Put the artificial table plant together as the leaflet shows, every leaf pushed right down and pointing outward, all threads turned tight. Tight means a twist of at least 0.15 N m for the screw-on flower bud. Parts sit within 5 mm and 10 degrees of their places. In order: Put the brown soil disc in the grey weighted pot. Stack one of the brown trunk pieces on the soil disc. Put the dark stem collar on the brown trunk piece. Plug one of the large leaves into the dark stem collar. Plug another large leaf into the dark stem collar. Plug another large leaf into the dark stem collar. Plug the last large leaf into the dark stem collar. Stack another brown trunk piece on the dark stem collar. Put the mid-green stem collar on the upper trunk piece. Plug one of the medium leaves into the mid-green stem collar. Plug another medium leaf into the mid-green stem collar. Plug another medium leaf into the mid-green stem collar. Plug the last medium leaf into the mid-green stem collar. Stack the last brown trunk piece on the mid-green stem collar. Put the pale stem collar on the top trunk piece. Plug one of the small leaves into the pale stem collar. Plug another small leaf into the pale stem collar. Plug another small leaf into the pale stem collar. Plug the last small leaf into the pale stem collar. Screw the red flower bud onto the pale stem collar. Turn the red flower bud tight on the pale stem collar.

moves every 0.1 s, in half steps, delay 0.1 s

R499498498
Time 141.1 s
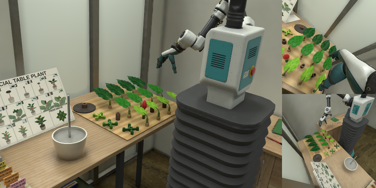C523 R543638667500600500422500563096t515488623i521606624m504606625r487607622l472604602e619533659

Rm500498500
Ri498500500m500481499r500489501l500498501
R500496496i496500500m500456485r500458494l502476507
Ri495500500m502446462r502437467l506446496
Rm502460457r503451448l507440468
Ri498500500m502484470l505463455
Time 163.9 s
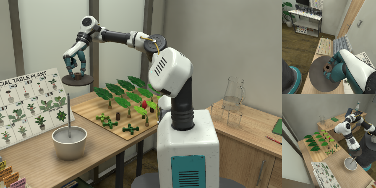C523 R439610553522593469419499442013t514526624i515565626m507545563r490543556l478542551e520581560

hold
hold
hold
R501498497
R490502488500498500500
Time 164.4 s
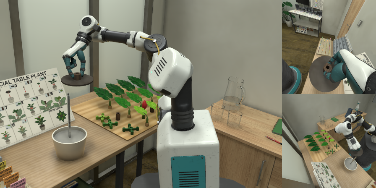C523 R438610552522593469419500442013t514526624i515565626m507545563r490543556l478542551e520580560

R478506476500494500500
R463518464500490500500
R457528459500490500500
R468538468
R487536483
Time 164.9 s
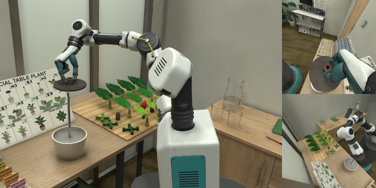C523 R431615545524593471422500437013t514526624i515565626m507545563r490543556l478542551e513579557

R501522494
hold
hold
hold
R502496496500498500500
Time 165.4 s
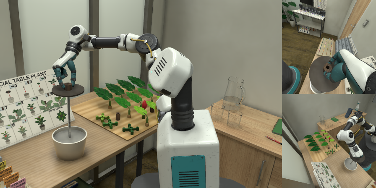C523 R430619544524593471422500437013t514526624i515565626m507545563r490543556l478542551e512580557

R502502496
R501504494
R500506496t503524492
R501504497
R502502496
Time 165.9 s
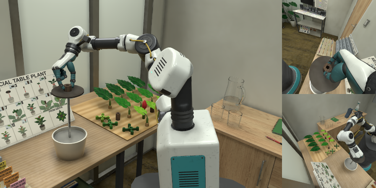C523 R430621544524593471423500436013t514526624i515565626m507545563r490543556l478542551e512580557

R503502498
R503502498
R503504498
R502506496
R502506496
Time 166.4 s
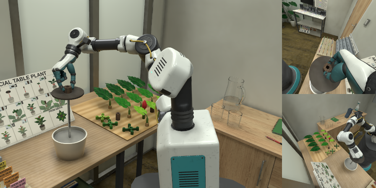C523 R430622544524593471423500436013t515527624i515565626m507545563r490543556l478542551e512580558

R502506496
R503506498
R503506498
R502506499
R501506497
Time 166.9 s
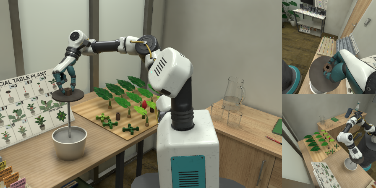C523 R430625544524593471423500436013t515527624i515565626m507545563r490543556l478542551e512581558

R502506496
hold
R503498498
hold
hold
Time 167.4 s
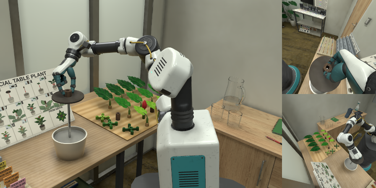C523 R430626544524593471423500436013t515527624i515565626m507545563r490543556l478542551e512582559

R503512498
R503530498
R503550498
R501560497
R501564497
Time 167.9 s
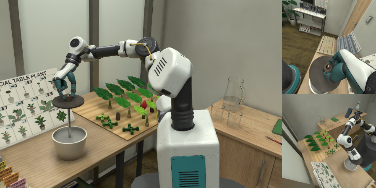C523 R430633544524593471423500436013t515527624i515565626m507545563r490543556l478542551e512584560

R502564496
R503566498
R503566498
R503566498
R502564496
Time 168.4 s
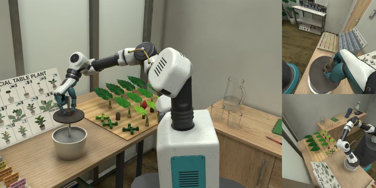C523 R430650544524592471423500436013t515527624i515565626m507545563r490543556l478542551e512590564

R502564496
R502564496
R503564498
R503564498
R502554499
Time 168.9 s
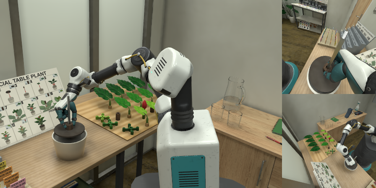C523 R430667544524592471423500436013t515527624i515565626m507545563r490543556l478542551e509596565

R503542498
R501524497
hold
hold
R503494498
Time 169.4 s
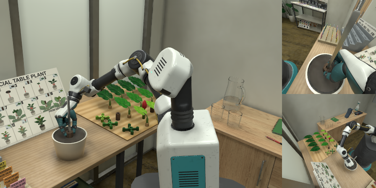C523 R430675544524592471423500436013t515527624i515565626m507545563r490543556l478542551e506599566

hold
hold
Rt501512497i502488497
Rt499500500i500499500
Rt500498500i500502500
Rt500496500i500504500
